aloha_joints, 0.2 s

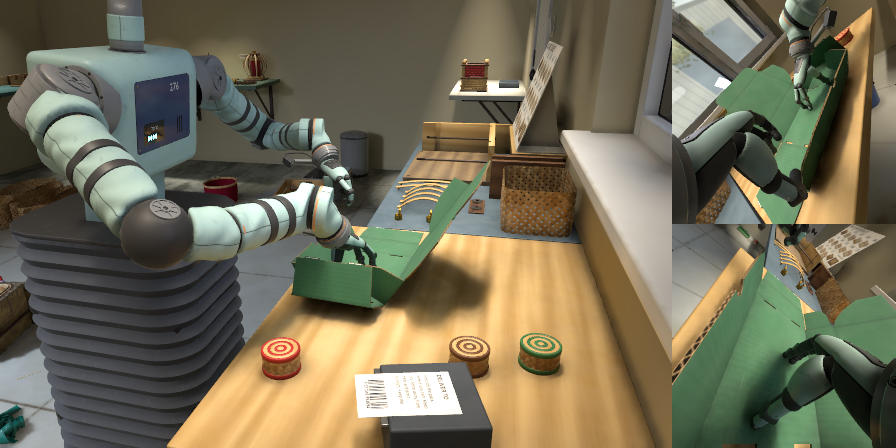R joints 58 39 -66 98 70 -55 24, 471 -16 813, 2 2 -100, 49 87 3, 81, tips 12 -9 104, 17 85 106, 3 84 104. L joints 10 56 -19 132 62 -58 24, 401 187 883, 21 -17 -96, -73 63 -27, 30, tips 13 -9 93, 13 -67 92, 5 -36 63. Torso joints 246. Base. Camera 702 -930 1279, -26 90 -35, 96 26 -2
[0.168, 0.982, -0.336, 2.309, 1.084, -1.004, 0.425, 0.37, 0.013, -0.009, 0.093, 0.013, -0.067, 0.092, 0.005, -0.036, 0.063, 1.005, 0.676, -1.147, 1.708, 1.217, -0.956, 0.420, 1.00, 0.012, -0.009, 0.104, 0.017, 0.085, 0.106, 0.003, 0.084, 0.104, 0.246, 0.000, 0.000, 0.000]

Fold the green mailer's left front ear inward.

[0.161, 0.945, -0.366, 2.255, 1.045, -0.965, 0.377, 0.32, 0.013, -0.012, 0.092, 0.013, -0.064, 0.092, 0.005, -0.036, 0.063, 0.998, 0.665, -1.156, 1.686, 1.218, -0.947, 0.403, 0.99, 0.012, -0.006, 0.105, 0.018, 0.086, 0.105, 0.004, 0.086, 0.106, 0.245, 0.000, 0.000, 0.000]
